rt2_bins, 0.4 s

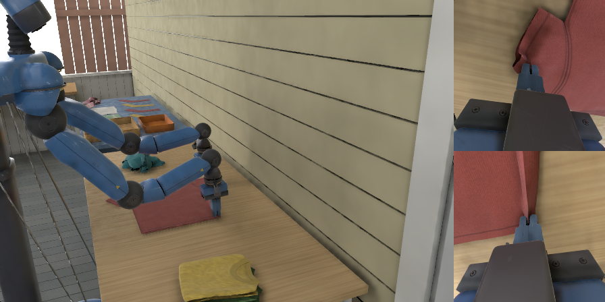R 617 -144 18, 5 0 -100, 100 1 5, 4. L 691 175 31, 5 0 -100, -100 -1 -5, 2. Base. Camera 158 -1468 753, 34 88 -33, 93 -37 -3

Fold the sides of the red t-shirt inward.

0 123 128 138 129 109 128 249 112 128 156 127 108 128 250 128 128 128
